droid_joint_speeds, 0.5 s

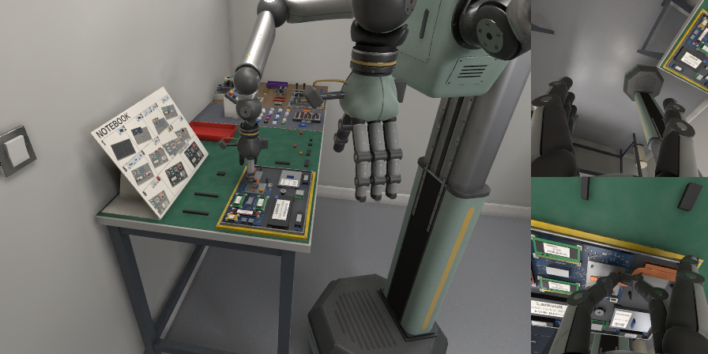R joints 87 23 -122 90 -56 -4 -109, 508 -137 49, 1 0 -100, -5 -100 0, 0, tips 0 -8 145, 23 91 139, 0 6 144, -23 91 138. L joints 150 65 -139 128 -84 22 -126, 394 362 360, 0 0 -100, 1 -100 0, 126, tips 0 76 145, 23 -74 147, 0 -74 147, -23 -74 147. Torso joints 889. Base. Camera 615 799 620, -14 -84 -52, -99 16 0

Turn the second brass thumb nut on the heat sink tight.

[-0.26, 0.12, 0.42, -0.06, -0.29, -0.20, 1.91, 1.00, 0.000, 0.000, 0.000, 0.000, 0.000, 0.000, 0.000, 0.000, 0.000, 0.000, 0.000, 0.000, 0.00, 0.00, 0.00, 0.00, 0.00, 0.00, 0.00, 0.00, 0.000, 0.000, 0.000, 0.000, 0.000, 0.000, 0.000, 0.000, 0.000, 0.000, 0.000, 0.000, -0.001, 0.000, 0.000, 0.000]
